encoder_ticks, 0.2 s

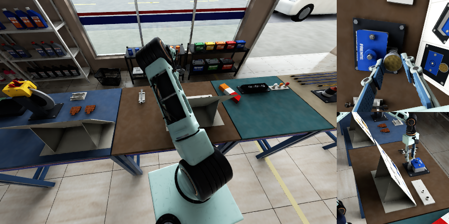R joints -13 59 -40 74 39 62 46, 628 -96 110, -1 0 -100, -98 -21 1, 40. Torso joints 418. Camera -8 114 726, 58 -17 -79, -29 -96 0
1897,2717,1592,2887,2491,2749,2571,40,418

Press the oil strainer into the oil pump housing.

1900,2725,1596,2884,2493,2745,2571,31,417
